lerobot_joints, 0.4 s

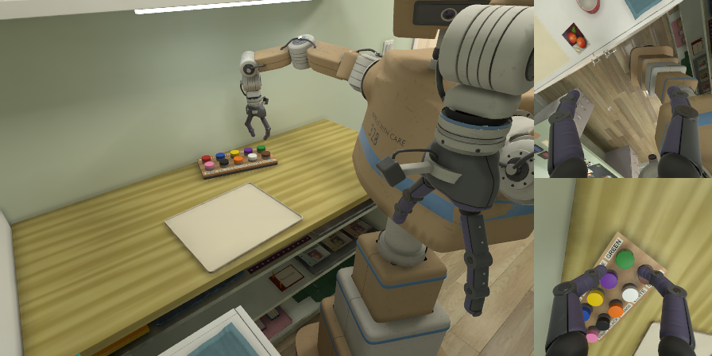R joints 109 70 -127 61 -79 9 -55, 295 -659 100, -9 -9 -99, -70 71 0, 46, tips 0 -32 146, 0 30 147. L joints 11 146 22 132 -58 59 -113, 225 341 370, 0 0 -100, 0 -100 0, 126, tips 0 75 146, 0 -74 147. Torso joints 551. Base. Camera 465 595 661, -13 -84 -52, -98 17 -3
{"right_j1.pos": 108.7, "right_j2.pos": 70.3, "right_j3.pos": -127.5, "right_j4.pos": 60.7, "right_j5.pos": -79.2, "right_j6.pos": 9.0, "right_j7.pos": -54.9, "right_grip.pos": 36, "right_thumb_x.pos": 0.0, "right_thumb_y.pos": -32.3, "right_thumb_z.pos": 146.3, "right_index_x.pos": 0.0, "right_index_y.pos": 30.0, "right_index_z.pos": 146.8, "left_j1.pos": 10.6, "left_j2.pos": 146.1, "left_j3.pos": 22.3, "left_j4.pos": 132.1, "left_j5.pos": -58.1, "left_j6.pos": 58.6, "left_j7.pos": -112.8, "left_grip.pos": 100, "left_thumb_x.pos": 0.0, "left_thumb_y.pos": 74.6, "left_thumb_z.pos": 146.0, "left_index_x.pos": 0.0, "left_index_y.pos": -74.1, "left_index_z.pos": 146.5, "t1.pos": 550.6, "forward.pos": 0.0, "left.pos": 0.0, "turn_left.pos": 0.0}

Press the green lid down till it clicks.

{"right_j1.pos": 113.8, "right_j2.pos": 63.7, "right_j3.pos": -130.3, "right_j4.pos": 52.9, "right_j5.pos": -85.0, "right_j6.pos": 12.8, "right_j7.pos": -58.5, "right_grip.pos": 55, "right_thumb_x.pos": 0.0, "right_thumb_y.pos": -43.4, "right_thumb_z.pos": 145.8, "right_index_x.pos": 0.0, "right_index_y.pos": 42.5, "right_index_z.pos": 146.3, "left_j1.pos": 10.7, "left_j2.pos": 146.1, "left_j3.pos": 22.4, "left_j4.pos": 132.2, "left_j5.pos": -58.0, "left_j6.pos": 58.7, "left_j7.pos": -112.6, "left_grip.pos": 100, "left_thumb_x.pos": 0.0, "left_thumb_y.pos": 74.6, "left_thumb_z.pos": 146.0, "left_index_x.pos": 0.0, "left_index_y.pos": -74.1, "left_index_z.pos": 146.5, "t1.pos": 550.6, "forward.pos": 0.0, "left.pos": 0.0, "turn_left.pos": 0.0}
